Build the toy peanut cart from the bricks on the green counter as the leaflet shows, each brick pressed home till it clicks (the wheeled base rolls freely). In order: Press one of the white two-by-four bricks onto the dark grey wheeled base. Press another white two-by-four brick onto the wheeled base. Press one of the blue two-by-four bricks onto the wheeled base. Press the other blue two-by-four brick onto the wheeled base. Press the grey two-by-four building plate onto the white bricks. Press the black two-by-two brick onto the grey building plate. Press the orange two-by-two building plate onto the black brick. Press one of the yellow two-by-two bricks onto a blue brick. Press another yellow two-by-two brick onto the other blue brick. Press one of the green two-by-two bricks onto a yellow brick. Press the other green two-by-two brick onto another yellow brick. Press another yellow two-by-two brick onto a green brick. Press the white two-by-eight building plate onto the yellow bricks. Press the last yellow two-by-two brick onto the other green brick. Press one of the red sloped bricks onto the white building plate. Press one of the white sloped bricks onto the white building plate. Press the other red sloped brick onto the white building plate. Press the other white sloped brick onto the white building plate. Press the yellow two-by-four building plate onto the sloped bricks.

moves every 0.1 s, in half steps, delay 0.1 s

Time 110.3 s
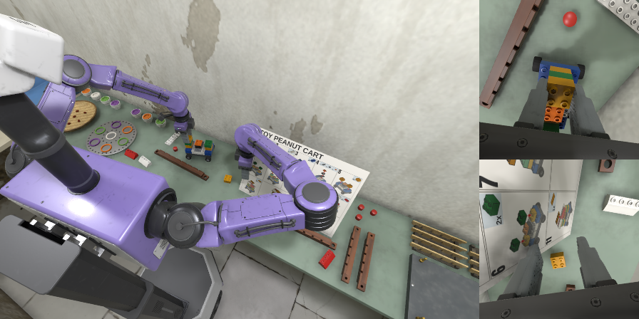C552 R508693382500600500477500403046e543617308 L439699433500600501515499599031e372598409

hold
L500502500497500499511
hold
hold
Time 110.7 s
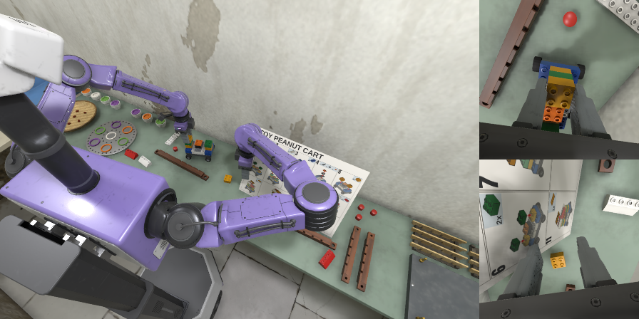C552 R508693382500600500477500403046e543617308 L439699433500600500515500599042e372599409

R492490502 L499488498500500500500
R483474507 L499468498
R452468522 L487450512500486500500e479476494
R412476541e477464581 L467442534500466500504e466470492
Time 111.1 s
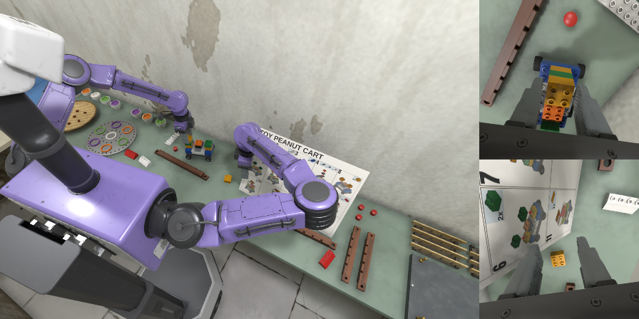C552 R507691382500600500477500403046e543616309 L439697433501600500515500599042e372598409

R394510549e469472606 L442452556500438500500e462472491
R401550544e467494607 L422472577500416500500e464478493
R432574530e474514582 L414494586500402500500e472488496
R465576515 L416512586498394501500e480500502
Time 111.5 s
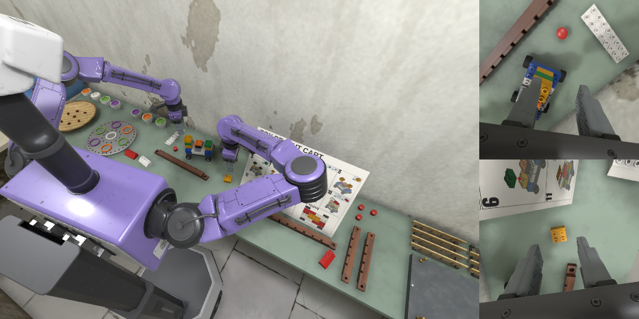C552 R491692390501600500477500403046e539611325 L431689441501600500483500599046e365593407

R487556504501500502500 L425538574499398503500e494514508
L436564562501406502500e507530517
L453574544501426502500
R500502500 L472570526500448500500
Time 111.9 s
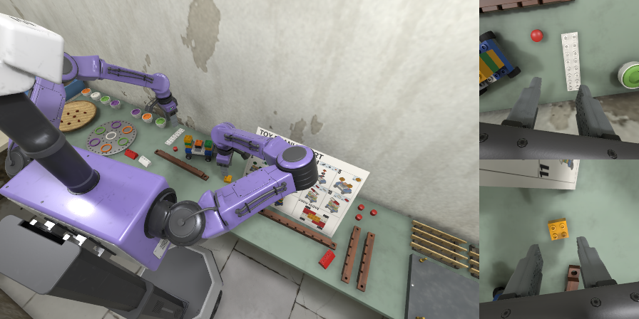C552 R487702392500600500477500403046e536615332 L417694455500600500428500570046e363595409

L488548510500470500500
hold
L500506500
hold
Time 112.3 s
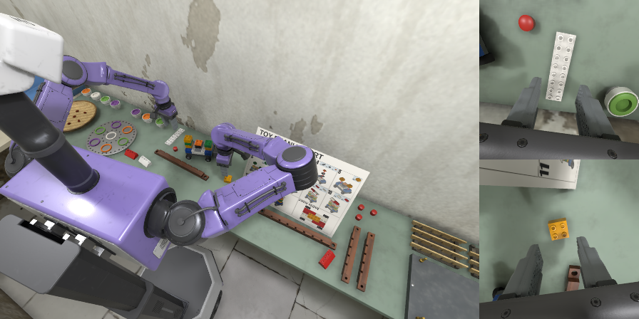C552 R487702392500600500477500403046e536615332 L414704459500600499413500550046e366599411

hold
R500504500 L500504500
R503522501 L500522500
R503542501500498500500 L500542500
